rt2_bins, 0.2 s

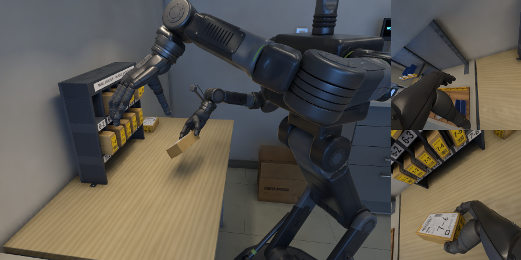R 334 -296 936, 46 77 -45, 47 -64 -61, 73, tips 15 3 124, 24 91 125, 6 91 125, -10 42 56, -22 41 51. L 566 93 1203, 0 0 -100, -100 0 0, 96, tips 15 12 123, 21 -106 124, 4 -106 125, -13 -107 122, -28 -104 102. Base. Camera 641 686 1412, -30 -87 -40, -94 33 -3

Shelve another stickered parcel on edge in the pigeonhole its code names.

0 119 94 136 154 145 89 99 128 128 128 128 128 128 128 128 128 127 129 127 128 128 128 128 128 128 128 128 128 0 128 128 128 128 128 128 128 128 128 128 128 128 128 128 128 128 128 128
